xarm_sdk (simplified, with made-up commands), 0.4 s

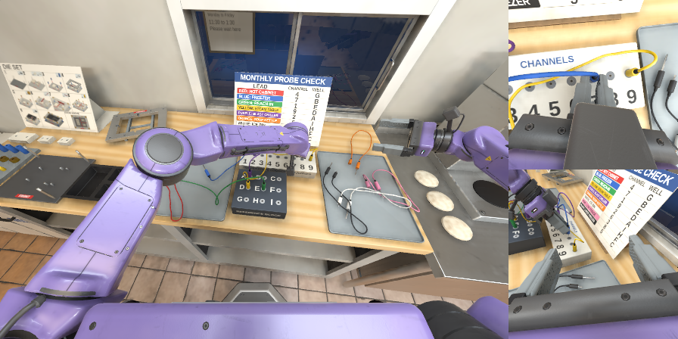R 566 -413 224, 52 81 -28, 85 -46 25, 94. L 611 -165 92, 52 -24 -82, -41 -91 0, 11. Base. Head 0 52. Camera 126 0 596, 62 0 -78, 0 -100 0
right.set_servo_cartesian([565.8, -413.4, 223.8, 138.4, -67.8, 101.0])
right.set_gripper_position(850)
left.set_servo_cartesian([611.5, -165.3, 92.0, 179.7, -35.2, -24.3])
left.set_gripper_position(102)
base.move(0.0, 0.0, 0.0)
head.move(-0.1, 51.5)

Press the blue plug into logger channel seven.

right.set_servo_cartesian([565.6, -413.2, 224.0, 138.3, -67.8, 101.1])
left.set_servo_cartesian([612.6, -165.8, 81.2, 179.7, -35.2, -24.3])
left.set_gripper_position(0)
head.move(-0.1, 51.4)
